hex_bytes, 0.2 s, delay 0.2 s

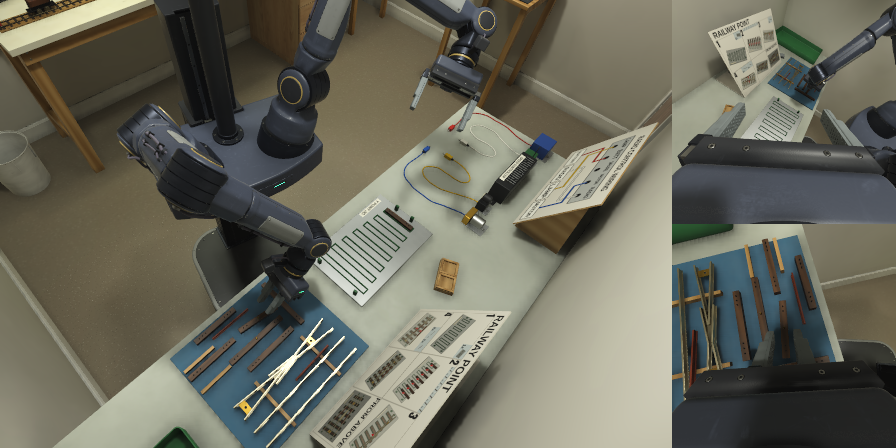R -105 944 382, -49 78 -39, -62 0 78, 27. L 278 608 714, -37 52 -77, -93 -20 30, 110. Base. Camera 1015, 6 83 55, 100 -7 0

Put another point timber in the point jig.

8027FA8E7800800800C16800800800800800800000800800800
